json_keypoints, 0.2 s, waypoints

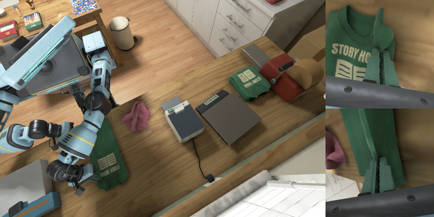R 431 -3 55, 15 63 -76, 7 -78 -63, 3. L 691 16 57, 25 25 -94, 8 -97 -24, 4. Base. Camera 840 363 874, -40 10 -91, 39 92 -7
{"right": {"points": [413.2, -78.7, 146.1, 430.0, 5.9, 61.9, 431.6, -12.0, 47.4]}, "left": {"points": [661.1, -13.5, 169.0, 692.2, 4.7, 54.0, 690.4, 28.1, 59.7]}, "base": [0.0, 0.0, 0.000]}

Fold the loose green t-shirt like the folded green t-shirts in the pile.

{"right": {"points": [413.0, -69.8, 155.6, 429.1, 18.2, 74.8, 430.6, 1.3, 59.8]}, "left": {"points": [660.3, -3.4, 182.3, 691.0, 18.8, 67.9, 689.0, 41.2, 74.1]}, "base": [-0.1, -0.2, 0.000]}
